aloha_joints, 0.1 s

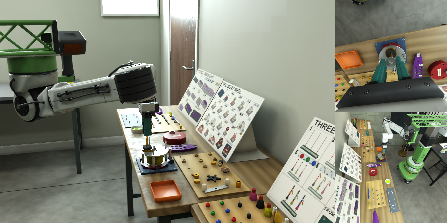R joints 51 103 -86 137 102 -83 94, 710 65 150, 0 0 -100, 13 99 0, 29. Torso joints 320. Base. Camera 372 -1070 564, 34 90 -27, 94 -35 -1
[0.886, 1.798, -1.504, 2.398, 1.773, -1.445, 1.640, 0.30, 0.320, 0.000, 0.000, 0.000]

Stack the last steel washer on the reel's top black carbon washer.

[0.885, 1.795, -1.509, 2.399, 1.767, -1.444, 1.640, 0.00, 0.320, 0.000, 0.000, 0.000]
